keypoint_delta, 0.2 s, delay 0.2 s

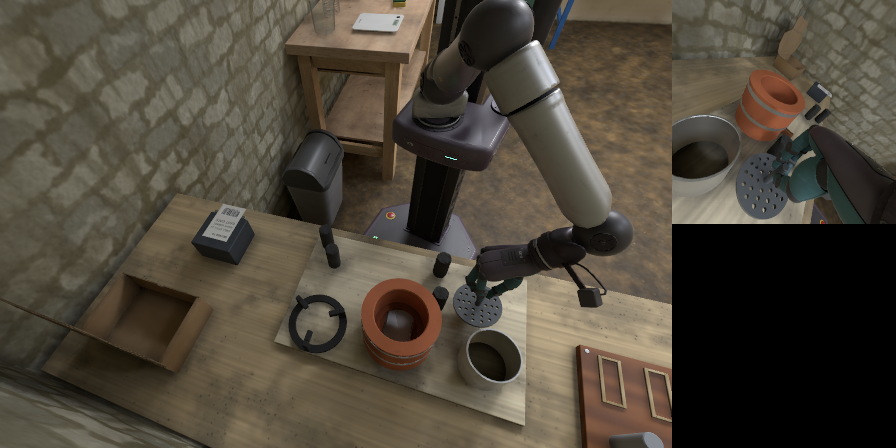R 245 664 279, -10 99 -8, -98 -9 15, 2, tips 15 35 124, 24 53 126, 6 53 125, -10 42 57, -22 42 51. Camera 1600, -8 81 58, 100 10 0

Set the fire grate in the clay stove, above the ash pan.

R490407497496499501505500500t503516494i497489496m499494497r500502499l501499501
